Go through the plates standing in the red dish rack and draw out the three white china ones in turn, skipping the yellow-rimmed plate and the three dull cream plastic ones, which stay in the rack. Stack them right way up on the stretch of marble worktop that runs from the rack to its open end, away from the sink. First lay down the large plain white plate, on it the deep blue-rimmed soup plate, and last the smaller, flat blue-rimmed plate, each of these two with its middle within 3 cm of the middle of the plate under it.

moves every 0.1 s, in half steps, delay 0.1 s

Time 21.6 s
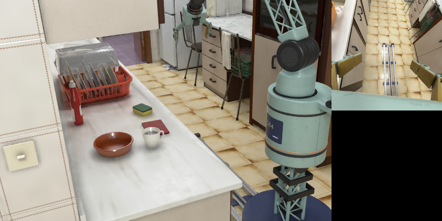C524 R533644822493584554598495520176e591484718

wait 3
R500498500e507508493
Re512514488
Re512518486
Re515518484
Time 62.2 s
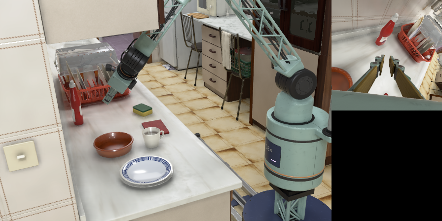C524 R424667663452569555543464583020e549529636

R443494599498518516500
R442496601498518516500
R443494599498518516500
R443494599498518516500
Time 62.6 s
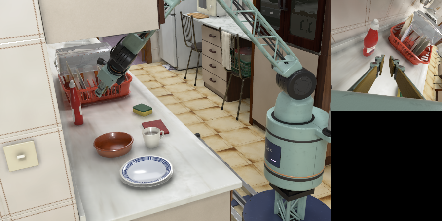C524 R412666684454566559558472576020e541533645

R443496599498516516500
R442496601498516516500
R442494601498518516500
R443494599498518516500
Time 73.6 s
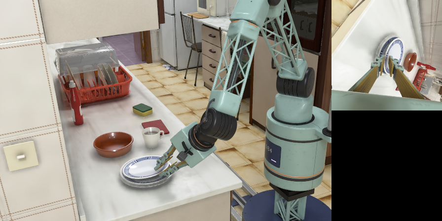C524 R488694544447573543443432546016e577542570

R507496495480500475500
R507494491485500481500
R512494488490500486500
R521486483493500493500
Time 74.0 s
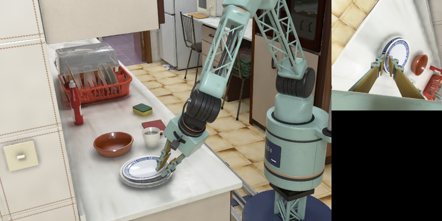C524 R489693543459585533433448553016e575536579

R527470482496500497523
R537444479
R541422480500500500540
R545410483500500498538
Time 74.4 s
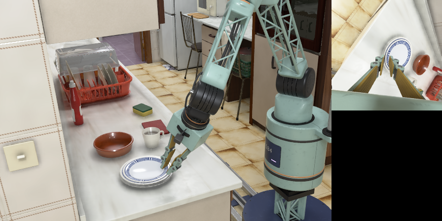C524 R495686539462587530432451555024e580532581

R543412484500502498539
R537424485502502498500
R528440488502500498514
R517464492
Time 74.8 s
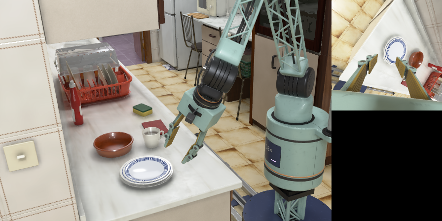C524 R504668535461587529432452555076e591523588

R510478498
hold
hold
hold
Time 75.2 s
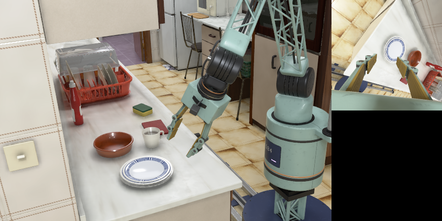C524 R507662534462588530431452554080e594522590

R500500500
hold
hold
hold
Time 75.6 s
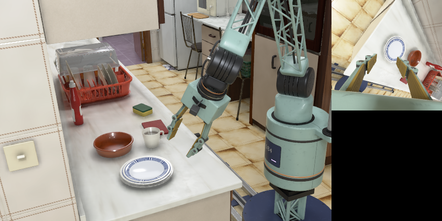C524 R507662534462588530431452554080e594522589

hold
hold
hold
hold
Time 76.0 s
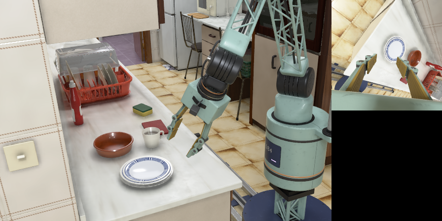C524 R507662534462588530431452554080e594522589

done
